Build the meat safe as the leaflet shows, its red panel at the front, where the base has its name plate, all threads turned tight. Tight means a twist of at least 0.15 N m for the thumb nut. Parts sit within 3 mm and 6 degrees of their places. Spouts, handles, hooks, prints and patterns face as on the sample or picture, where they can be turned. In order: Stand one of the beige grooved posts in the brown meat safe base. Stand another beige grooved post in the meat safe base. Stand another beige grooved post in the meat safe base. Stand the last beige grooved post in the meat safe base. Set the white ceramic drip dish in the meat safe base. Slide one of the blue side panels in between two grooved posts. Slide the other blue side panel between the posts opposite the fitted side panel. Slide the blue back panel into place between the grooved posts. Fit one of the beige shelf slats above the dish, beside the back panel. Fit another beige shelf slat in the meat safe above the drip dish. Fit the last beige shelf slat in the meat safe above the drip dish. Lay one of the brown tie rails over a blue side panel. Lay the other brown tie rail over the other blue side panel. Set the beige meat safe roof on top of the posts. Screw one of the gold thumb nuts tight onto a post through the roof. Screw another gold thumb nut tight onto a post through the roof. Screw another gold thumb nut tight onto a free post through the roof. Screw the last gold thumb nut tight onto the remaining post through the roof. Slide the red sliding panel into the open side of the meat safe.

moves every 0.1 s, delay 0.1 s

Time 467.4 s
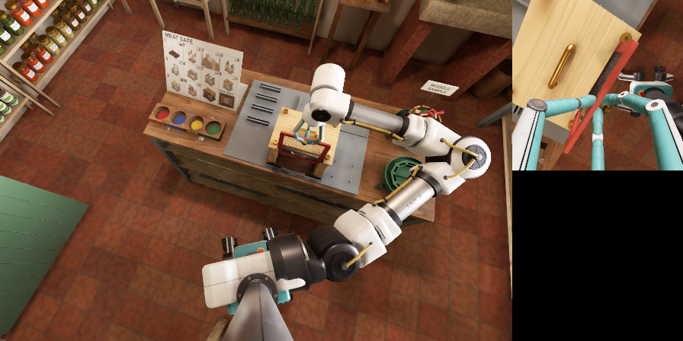C569 R545694354500600499471499404006t500492699i509505699m492505699e622632308

R499537498
R499536498
R499533498
R499529499
R499523499
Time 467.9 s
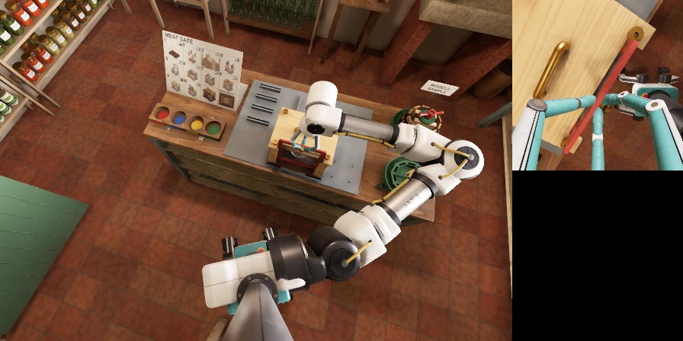C569 R545707354500600500471500404006t500492699i509505699m492505699e624638308

R499517499e502505498
hold
R499504498
hold
hold
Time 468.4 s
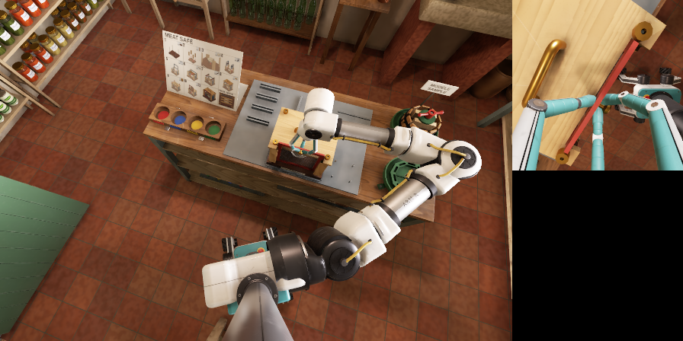C569 R545714354500600500471500404006t500492699i508505699m492505699e624640308

R499499499
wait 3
Rt500510496i488491494m513491494
Rt500499500i500500501m500500501
Ri501500500m499500500
Rt500499500i501501500m499501500
Rt500499500i501501499m499501499
Rt500498499i502501499m498501499
Rt500491500i508504500m492504500
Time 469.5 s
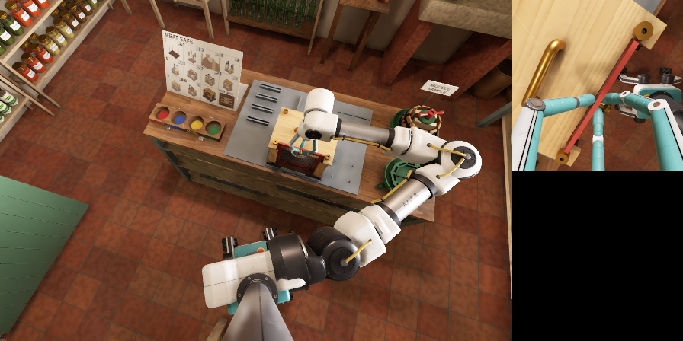C569 R545714354500600500471500404012t500489700i511507699m489507699e624640308

Rt500486500i514507500m486507500
Rt500483500i516509500m484509500
Ri509505500m491505500
hold
hold
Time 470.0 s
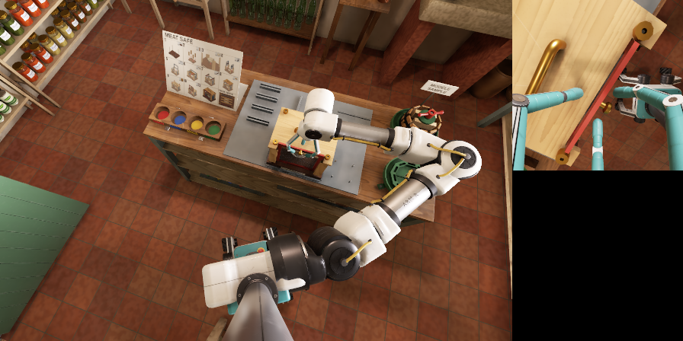C569 R545714354500600500471500404050t500469699i527516699m473516699e624640308

R499496499
R499491498
R499480499
R499467499
R499455499
R499447498
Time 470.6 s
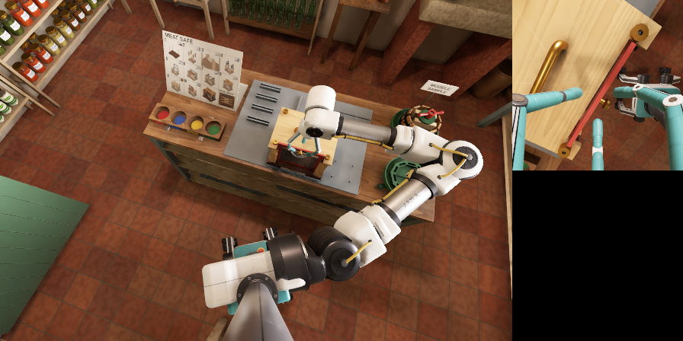C569 R545710354500600500471500404050t500469699i527516699m473516699e624638308

R499443498e497481498
R499443498e495479499
R499451498
R499462498
R499475499
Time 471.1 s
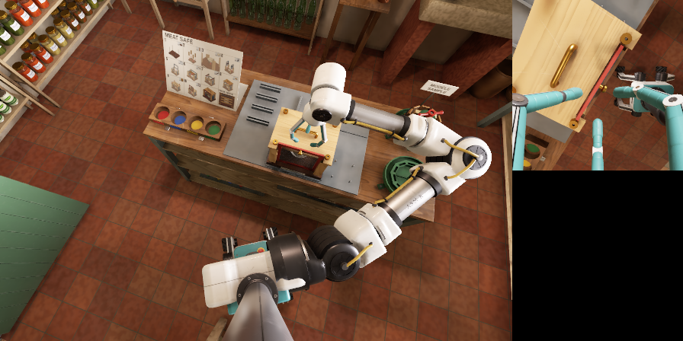C569 R545689354500600500470500404050t500469699i527516699m473516699e622631307

R499486499
hold
hold
hold
hold
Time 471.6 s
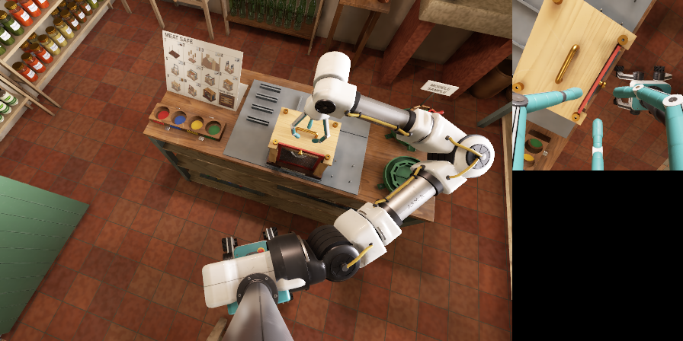C569 R545683354500600500471500404050t500469699i527516699m473516699e621629308

hold
hold
hold
hold
hold
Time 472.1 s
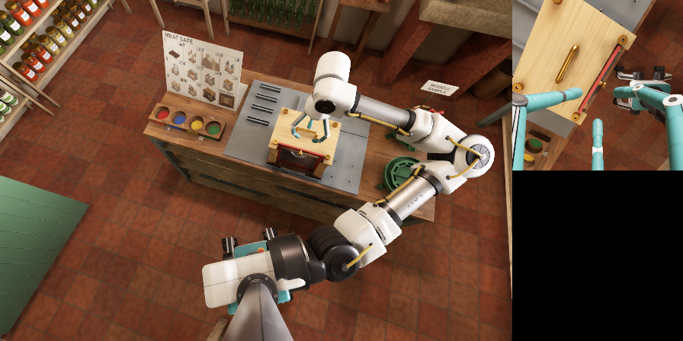C569 R545683354500600500471500404050t500469699i527516699m473516699e621629308

hold
hold
hold
hold
hold
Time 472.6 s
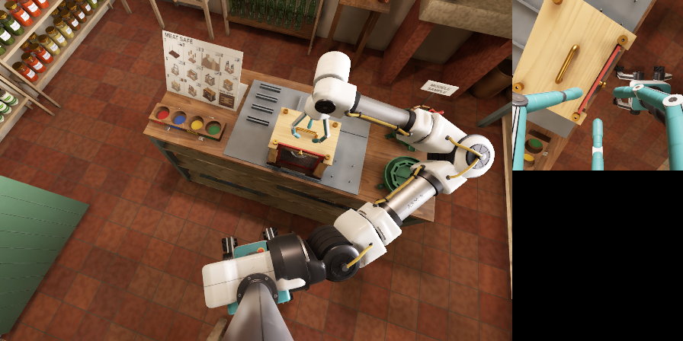C569 R545683354500600500471500404050t500469699i527516699m473516699e621629308

done
